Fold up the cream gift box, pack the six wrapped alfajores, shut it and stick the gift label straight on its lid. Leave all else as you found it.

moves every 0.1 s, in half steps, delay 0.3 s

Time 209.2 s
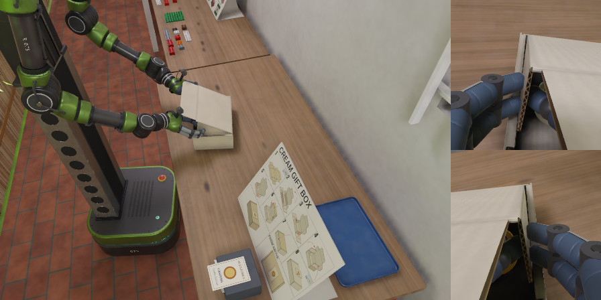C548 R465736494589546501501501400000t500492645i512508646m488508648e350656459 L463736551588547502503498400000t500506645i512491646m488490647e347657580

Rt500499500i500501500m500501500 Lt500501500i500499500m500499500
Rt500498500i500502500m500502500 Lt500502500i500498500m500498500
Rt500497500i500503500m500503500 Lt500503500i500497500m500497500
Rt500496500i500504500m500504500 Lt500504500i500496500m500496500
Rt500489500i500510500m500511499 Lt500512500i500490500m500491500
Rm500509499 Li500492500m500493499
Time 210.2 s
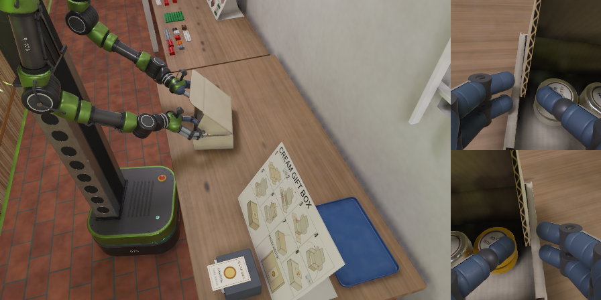C548 R464736494589546501501501400022t500480645i512519647m488520647e350656459 L464736550588547502503498400022t500520645i512481646m488481646e347657580

R456474498501500502500 L456474498
R438464498503502503500 L439464497497498503500
R438460498 L438462498
R455472499 L456472498
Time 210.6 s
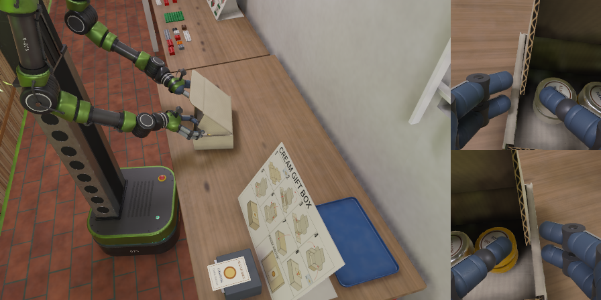C548 R463735494588547501501501400024t500479645i512520647m488520647e349656459 L462735550588547502503498400023t500521645i512480646m488480646e346656580

L479486500
L494496500500500500500
R503500500
hold
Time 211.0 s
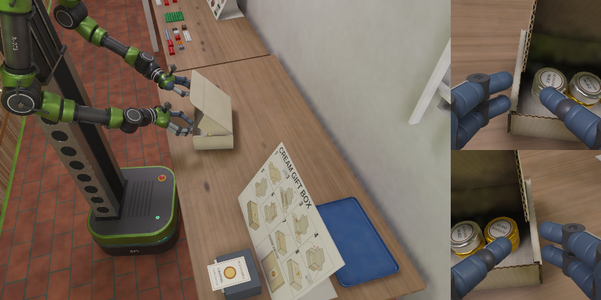C548 R453729494588548501500502400024t500479645i512520647m488520647e339652453 L452729550588548502504497400023t500521645i512480646m488480646e336652585

R496498495500502503500t500496500i500504500m500504500 L500498503500500503500t500505500i500495500m500496500
R479486473500510513500t500487500i500513500m500512500 L492490515498496513500t500513500i500487500m500487500
R463472447502520524500t500480500i500520500m500520500 L485480529496490527500t500520500i500479500m500480500
R452460428500528531500t500475500i500525500m500525500 L480474541494486536500t500525500i500475500m500475500
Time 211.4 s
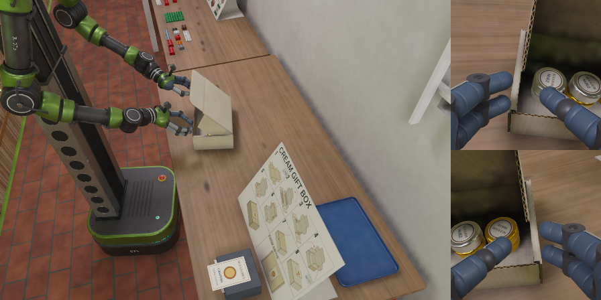C548 R453729494588548501500502400024t500479645i512520647m488521647e339652453 L452729550587548502504497400023t500521645i512480646m488480646e335652585

R454454424499530533500t500474500i500527500m500527499 L478472548495484541500t500526500i500473500m500473500
R473444426492524533500t500476500i500525499m500526499 L476474549494482542500t500524500i500475500m500473500
R497438429483514533500t500474500i500523500m500523500 L479476549494482542500t500523500i500477500m500477500
R525434440472502532500m500514500 L481476548494482542500t500515500m500486500
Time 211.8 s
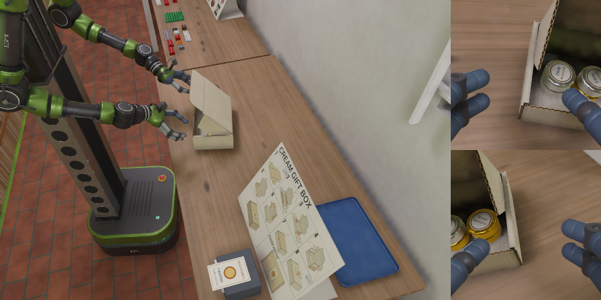C548 R447725485580560492488502401071t500455646i512543647m488543648e331648453 L450726555579561505510496401071t500545646i512457647m488457647e331651583

R547432450465492527500t500490499i500511499m500510499 L485476550494484542500t500511499i500489499m500490499
R561430461463484524500 L497474552497484542500
R568430466463480521500 L518474555495486541500
R569430470462478520500i500501500m500501500 L555478553498490531500
